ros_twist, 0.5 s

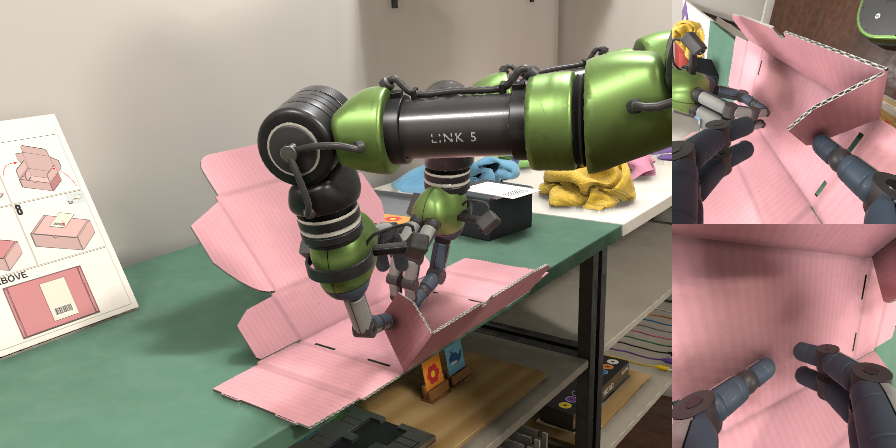R 499 14 846, 15 55 -82, 8 82 57, 15, tips 0 -16 145, 12 16 147, -12 16 147. L 468 146 900, 2 -79 -62, -12 61 -78, 49, tips 0 33 146, 12 -33 146, -12 -33 147. Base. Camera 112 851 1189, 49 -83 -26, -87 -49 -6

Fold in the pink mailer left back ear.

right_twist: {linear: {x: 0.000, y: 0.000, z: 0.000}, angular: {x: 0.00, y: 0.00, z: 0.00}}
right_gripper: {position: 0.049}
right_thumb: {thumb_x: 0.000, thumb_y: 0.000, thumb_z: 0.000}
right_index: {index_x: 0.000, index_y: 0.000, index_z: 0.000}
right_middle: {middle_x: 0.000, middle_y: 0.000, middle_z: 0.000}
left_twist: {linear: {x: 0.028, y: 0.076, z: -0.007}, angular: {x: 0.07, y: -0.27, z: -0.41}}
left_gripper: {position: 0.051}
left_thumb: {thumb_x: 0.000, thumb_y: 0.000, thumb_z: 0.000}
left_index: {index_x: 0.000, index_y: 0.000, index_z: 0.000}
left_middle: {middle_x: 0.000, middle_y: 0.000, middle_z: 0.000}
cmd_vel: {linear: {x: 0.000, y: 0.000}, angular: {z: 0.000}}
